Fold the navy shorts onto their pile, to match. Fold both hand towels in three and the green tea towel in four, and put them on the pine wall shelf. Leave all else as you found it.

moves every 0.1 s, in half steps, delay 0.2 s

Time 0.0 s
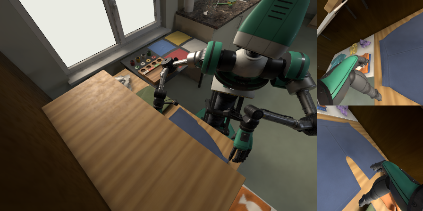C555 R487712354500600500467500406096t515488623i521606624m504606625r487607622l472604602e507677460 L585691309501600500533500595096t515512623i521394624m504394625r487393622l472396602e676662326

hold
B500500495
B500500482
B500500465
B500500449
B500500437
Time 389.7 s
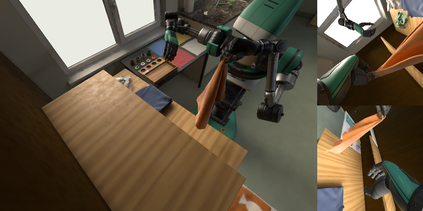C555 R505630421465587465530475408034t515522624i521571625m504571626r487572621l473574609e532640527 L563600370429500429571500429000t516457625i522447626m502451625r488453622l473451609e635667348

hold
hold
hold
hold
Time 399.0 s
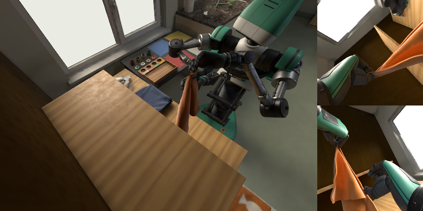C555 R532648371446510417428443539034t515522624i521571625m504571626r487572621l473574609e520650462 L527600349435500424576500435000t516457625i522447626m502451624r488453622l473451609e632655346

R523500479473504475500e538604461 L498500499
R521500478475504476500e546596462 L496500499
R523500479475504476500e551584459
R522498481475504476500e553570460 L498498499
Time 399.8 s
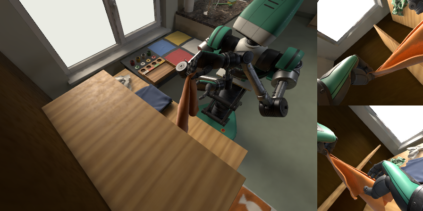C555 R541647362444501417418489556034t515522624i521571625m504571626r487572621l473574609e539682445 L526600348436500423577500436000t516457625i522447626m502451624r488453622l473451609e631654347

R520498482476504474500e556528465
R519496484477504476500e556526470 L500498500
R516498485479504482500e554526475
R512498490484502485500e545522483
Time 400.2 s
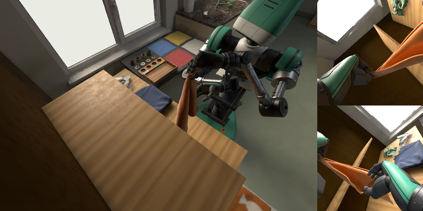C555 R545647359441497419420514558034t515522624i521571625m504571626r487572621l473574609e550688438 L526600348436500423577500436000t516457625i522447626m502451624r488453622l473451609e631654347

R507498494489502489500e534516489
hold
hold
hold
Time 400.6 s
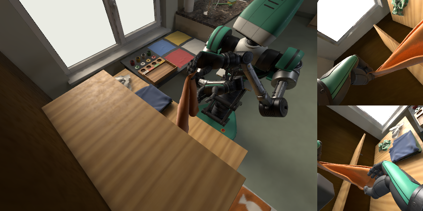C555 R547647357440495420423528557034t515522624i521571625m504571626r487572621l473574609e557691436 L526600348436500423577500436000t516457625i522447626m502451624r488453622l473451609e631654347

hold
hold
hold
hold
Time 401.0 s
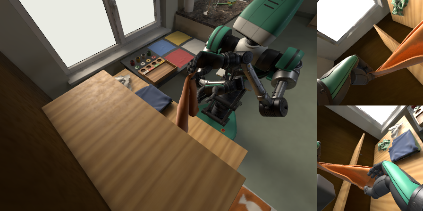C555 R547647357440495420423528557034t515522624i521571625m504571626r487572621l473574609e557691436 L526600348436500423577500436000t516457625i522447627m502451624r488453622l473451609e631654347

hold
hold
hold
hold
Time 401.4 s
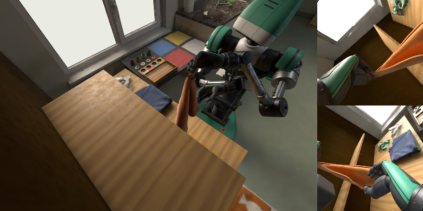C555 R547647357440495420423528557034t515522624i521571625m504571626r487572621l473574609e557691436 L526600348436500423577500436000t516457625i522447627m502451624r488453622l473451609e631654347

hold
hold
hold
hold
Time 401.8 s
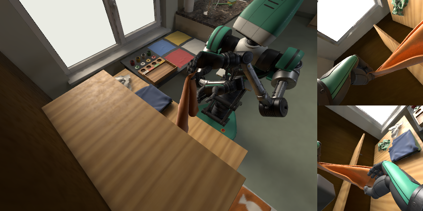C555 R547647357440495420423528557034t515522624i521571625m504571626r487572621l473574609e557691436 L526600348436500423577500436000t516457625i522447627m502451624r488453622l473451609e631654347

hold
R501500498499498502500t501502500i500499500m500499500r500498500l500499500e505508504
R501504498496498505500t501507499i500496499m500497499e507514511
R501506498494496511500t501502500i500499500m500499500e506520517
R499506497493494514500t500506499i500497499m500498499
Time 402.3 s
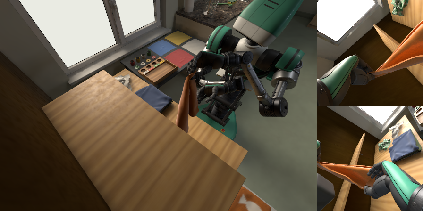C555 R547647356440494420422527556031t515524624i521570625m504570625r487571621l473573609e558693437 L526600348436500423577500436000t516457625i522447627m502451624r488453622l473451609e631654347

R498508495492494516500t500497501i500501501m500501501e503526527
R495506492489492519500m500501500e507526528
R494506487489492519500e498520527
R492504486488492521500
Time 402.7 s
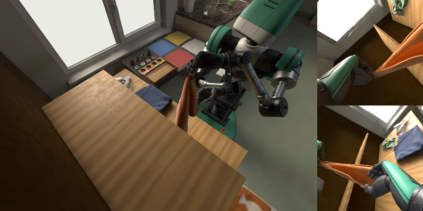C555 R547648355445482418417521551030t515525624i521570626m504570626r487570621l473573609e559697441 L526600348436500423577500436000t516457625i522447627m502451624r488453622l473451609e631654347

R493504485489492519500
R492502482491492518500
R487496478492494516500
R485494473493496512500
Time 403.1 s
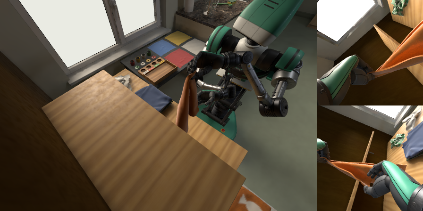C555 R545648351454468417411512544032t515524625i521570626m504570625r487570621l473573609e556698445 L526600348436500423577500436000t516457625i522447627m502451624r488453622l473451609e631654347

R483492470495496509500
R481492470495496507500e512502492
R481494471e525510490
R481498471499500502500e530510488
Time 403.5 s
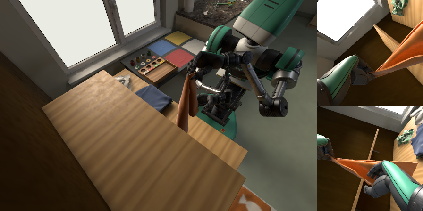C555 R542647345458462417409509542032t515524625i521570626m504570625r487570621l473573609e555697444 L526600348436500423577500436000t516457625i522447627m502451624r488453622l473451609e631654347

R481496476e525506486
R482498478e523504489
R487500484e518504492
R491498490e513502494
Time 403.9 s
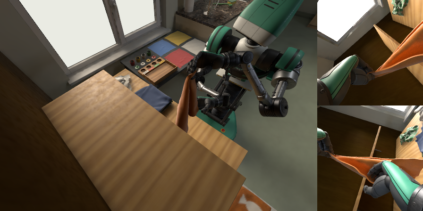C555 R539646340459462417409508542032t515524625i521570626m504570625r487570621l473573609e560698442 L526600348436500423577500436000t516457625i522447627m502451624r488453622l473451609e631654347

Re508504496
hold
hold
hold
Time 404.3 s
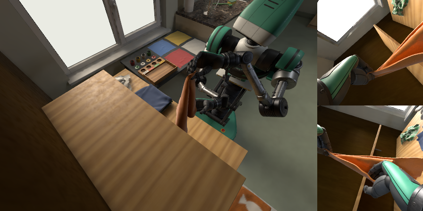C555 R537646339459462417409508541032t515524625i521570626m504570625r487570621l473573609e562699441 L526600348436500423577500436000t516457625i522447627m502451624r488453622l473451609e631654347

hold
hold
hold
hold
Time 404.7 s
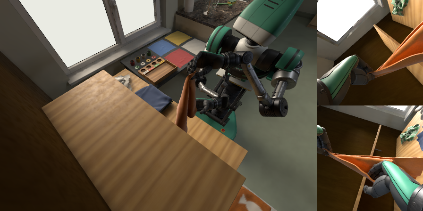C555 R537646339459462417409508541032t515524625i521570626m504570625r487570621l473573609e562699441 L526600348436500423577500436000t516457625i522447627m502451624r488453622l473451609e631654347

hold
hold
hold
hold
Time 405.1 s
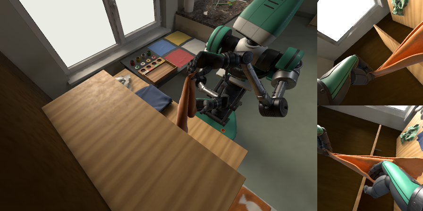C555 R537646339459462417409508541032t515524625i521570626m504570625r487570621l473573609e562699441 L526600348436500423577500436000t516457625i522447627m502451624r488453622l473451609e631654347

hold
hold
hold
hold
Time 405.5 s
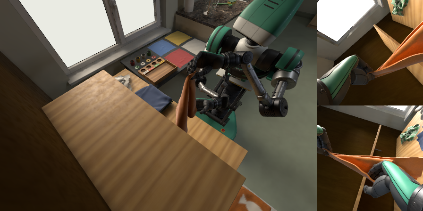C555 R537646339459462417409508541032t515524625i521570626m504570625r487570621l473573609e562699441 L526600348436500423577500436000t516457625i522447627m502451624r488453622l473451609e631654347

hold
hold
hold
hold
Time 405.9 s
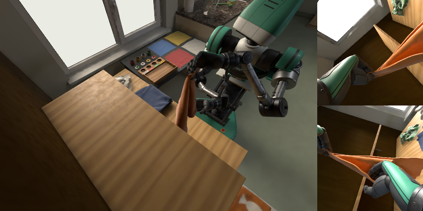C555 R537646339459462417409508541032t515524625i521570626m504570625r487570621l473573609e562699441 L526600348436500423577500436000t516457625i522447627m502451624r488453622l473451609e631654347

hold
hold
hold
hold
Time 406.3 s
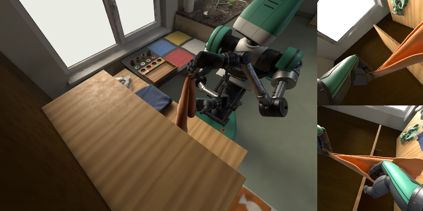C555 R537646339459462417409508541032t515524625i521570626m504570625r487570621l473573609e562699441 L526600348436500423577500436000t516457625i522447627m502451624r488453622l473451609e631654347

hold
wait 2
Rt500503500i500495500m500497500r500498500l500497500
Rt500506500i500493500m500495500r500495500l500495500
R500498500i500493500l500495500
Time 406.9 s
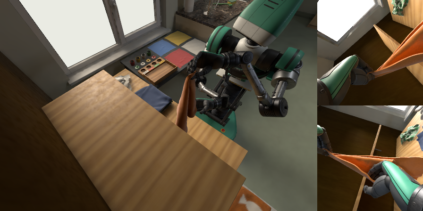C555 R537646339459462417409508541032t515524625i521570626m504570625r487570621l473573609e562699441 L526600348436500423577500436000t516457625i522447627m502451624r488453622l473451609e631654347

Rt500505500i500493500m500495500r500495500l500495500
Rt500505500i500493500m500495500r500495500l500495500
Ri500493499m500495500r500495500l500495500
Rt499505500i500493499m500495500r500495500l500495500
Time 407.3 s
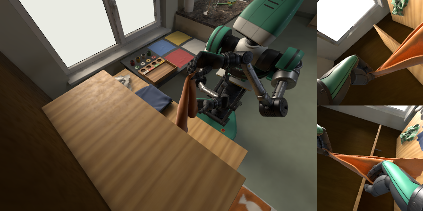C555 R537646339459462417409508541018t515530625i521561626m504564625r487564621l472567609e562699441 L526600348436500423577500436000t516457625i522447627m502451624r488453622l473451609e631654347

Rt499505500i500493500m500495500r500495500l500495500
Rt500505500m500495500r500495500l500495500
Rt500505500i500494499m500495500r500495500l500495500
Rt500506500i500493498m500495500r500495500l500495500
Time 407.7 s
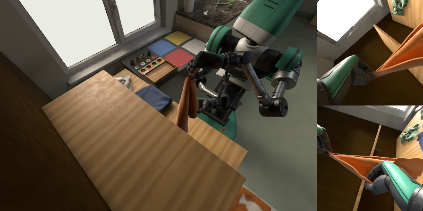C555 R537646339459462417409508541006t515535625i521554626m504558625r487558622l472560609e562699441 L526600348436500423577500436000t516457625i522447627m502451624r488453622l473451609e631654347

Rt500508499m500495500r500495500l500494500
Rt500504499i499496499m500495500r500495500l500494500
Rm500494500r500495500l501494500
Rt500506498i499495498m500498499r500496500
